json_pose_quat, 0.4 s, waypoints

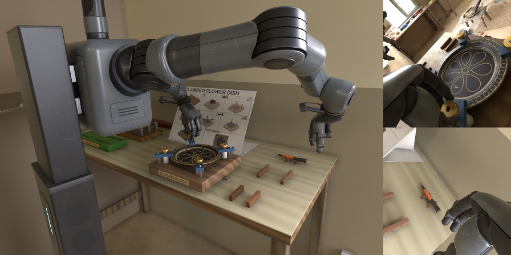R 581 -420 143, 0 -1 -100, 82 57 0, 44, tips 16 16 123, 26 77 124, 6 77 125, -13 40 66. L 434 61 112, 3 -4 -100, 9 100 -4, 22, tips 17 -27 124, 25 -67 124, 6 -65 124, -14 -43 56. Base. Camera -254 -750 469, 62 73 -29, 75 -66 -4
{"right": {"position": [0.581, -0.420, 0.143], "rotation": [0.003, 0.464, 0.886, -0.004], "gripper": 0.044, "thumb": [0.016, 0.016, 0.123], "index": [0.026, 0.077, 0.124], "middle": [0.006, 0.077, 0.125], "ring": [-0.013, 0.040, 0.066]}, "left": {"position": [0.434, 0.061, 0.112], "rotation": [0.016, 0.045, 0.999, -0.019], "gripper": 0.022, "thumb": [0.017, -0.027, 0.124], "index": [0.025, -0.067, 0.124], "middle": [0.006, -0.065, 0.124], "ring": [-0.014, -0.043, 0.056]}, "base": [0.000, 0.000, 0.000]}

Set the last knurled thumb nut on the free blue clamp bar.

{"right": {"position": [0.581, -0.420, 0.142], "thumb": [0.016, 0.016, 0.124], "middle": [0.006, 0.077, 0.124], "ring": [-0.013, 0.041, 0.066]}, "left": {"position": [0.434, 0.061, 0.101], "gripper": 0.007, "thumb": [0.018, -0.038, 0.122], "index": [0.025, -0.060, 0.123], "middle": [0.006, -0.062, 0.122], "ring": [-0.013, -0.042, 0.057]}}
